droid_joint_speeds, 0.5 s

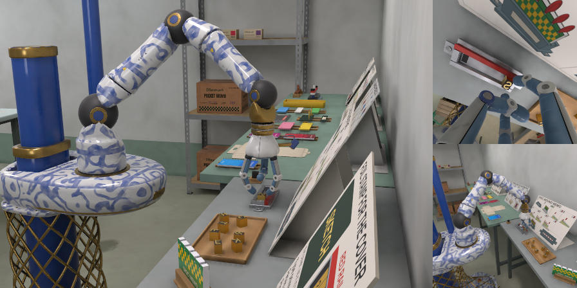R joints -38 41 -42 99 33 53 64, 534 62 48, 0 0 -100, 14 -99 0, 36, tips 0 28 103, 22 12 147, -21 12 147. Torso joints 526. Base. Camera 945 -1113 467, -41 88 -23, 91 42 -2

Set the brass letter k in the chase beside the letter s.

[0.51, -0.06, 0.24, -0.08, -0.22, -0.01, -1.38, 0.75, 0.000, 0.000, 0.000, 0.000, 0.000, 0.000, 0.000, 0.000, 0.000, -0.001, 0.000, 0.000, 0.000]
